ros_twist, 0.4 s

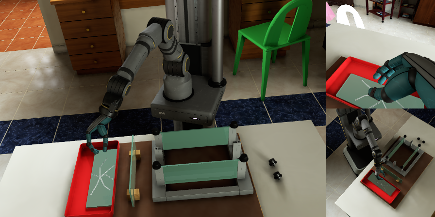R 640 -71 151, 51 35 -79, 33 -92 -19, 16, tips 12 25 105, 20 54 106, 5 54 105. Base. Camera 1309 467 937, -72 -32 -61, -34 94 -9

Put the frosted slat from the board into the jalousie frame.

twist: {linear: {x: -0.064, y: 0.162, z: -0.005}, angular: {x: -0.39, y: -0.20, z: -0.03}}
gripper: {position: 0.016}
thumb: {thumb_x: 0.000, thumb_y: 0.000, thumb_z: 0.000}
index: {index_x: 0.000, index_y: 0.000, index_z: 0.000}
middle: {middle_x: 0.000, middle_y: 0.000, middle_z: 0.000}
cmd_vel: {linear: {x: 0.000, y: 0.000}, angular: {z: 0.000}}
